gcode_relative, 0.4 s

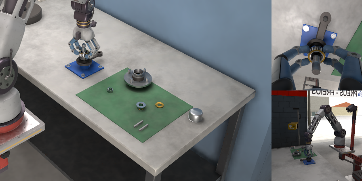R 766 149 68, -1 0 -100, 29 -96 0, 32, tips 19 -24 130, 18 24 130, -18 24 130, -18 -25 131. Base. Camera -210 -1051 1049, 59 53 -61, 70 -72 5

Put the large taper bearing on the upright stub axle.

G91 G1 X0.3 Y0.1 Z-14.2 A0.0 B0.0 C0.0 S17.3
